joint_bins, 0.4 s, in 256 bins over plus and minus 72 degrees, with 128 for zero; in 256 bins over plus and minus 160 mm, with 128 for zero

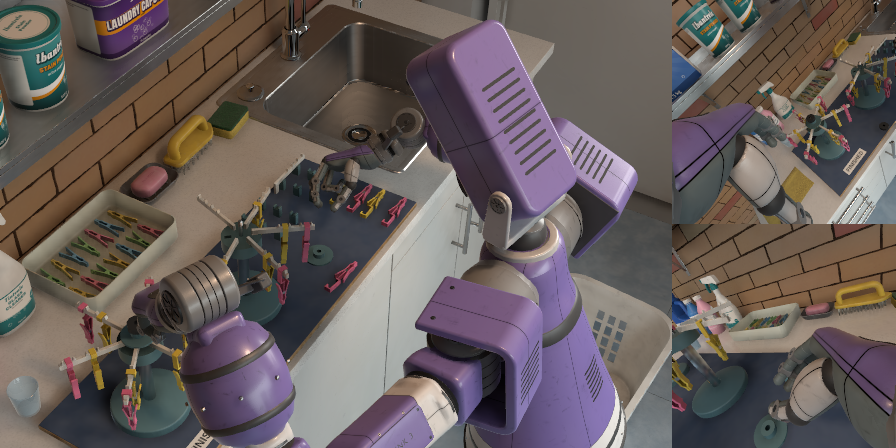R joints 32 60 -29 83 118 -46 -2, 479 -272 108, -5 80 -60, 100 7 0, 19, tips 15 30 125, 24 64 126, 7 64 126, -10 40 66. L joints 91 82 -29 101 102 -105 1, 329 399 449, 0 0 -100, -92 39 0, 90, tips 15 6 124, 23 -99 125, 6 -99 125, -10 -40 66. Torso joints 533. Base. Camera -263 1072 1477, 35 -65 -68, -88 -48 1

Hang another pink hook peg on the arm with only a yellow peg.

123 149 123 145 109 141 141 53 128 128 128 128 128 128 128 128 128 128 128 128 128 128 128 128 128 128 128 239 128 128 128 128 128 128 128 128 128 128 128 128 128 128 128 128
